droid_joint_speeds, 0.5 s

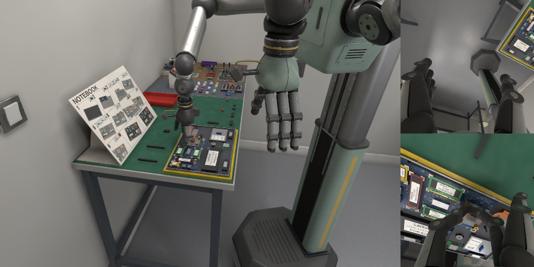R joints 90 13 -128 85 -52 3 -116, 525 -94 49, 0 0 -100, 15 -99 0, 0, tips 0 -7 145, 23 91 139, 0 7 145, -23 91 138. L joints 150 65 -138 128 -84 22 -126, 396 362 359, 0 0 -100, 1 -100 0, 126, tips 0 76 145, 23 -74 147, 0 -74 147, -23 -74 147. Torso joints 889. Base. Camera 615 799 620, -14 -84 -52, -99 16 0

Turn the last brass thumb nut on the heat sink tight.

[-0.28, 0.12, 0.44, -0.11, -0.34, -0.24, 1.56, 1.00, 0.000, -0.001, 0.001, 0.000, 0.000, 0.000, 0.000, 0.000, 0.000, 0.000, 0.000, 0.000, -0.01, -0.01, 0.00, -0.02, 0.01, 0.00, -0.01, 0.00, 0.000, 0.000, 0.000, 0.000, 0.000, 0.000, 0.000, 0.000, 0.000, 0.000, 0.000, 0.000, 0.000, 0.000, 0.000, 0.000]
